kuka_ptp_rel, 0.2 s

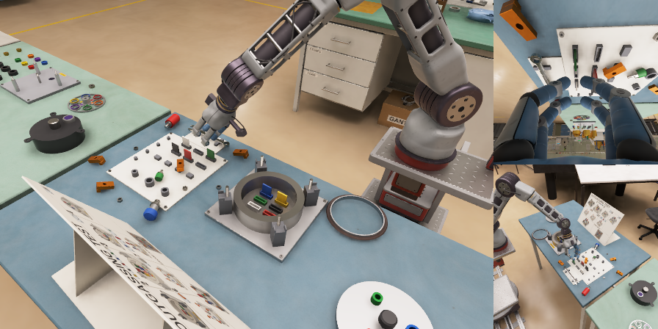R joints 43 35 99 -46 32 -7, 693 -522 94, -1 -51 -86, 100 0 -1, 14, tips 18 -15 146, 18 15 147, -18 15 146, -18 -15 147. Torso joints 421. Base. Camera 1280 48 665, -62 -45 -64, -60 80 2

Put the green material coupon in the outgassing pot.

PTP_REL {A1 0.20, A2 1.19, A3 0.01, A4 -1.44, A5 -0.92, A6 1.52}
GRIP(13.7)
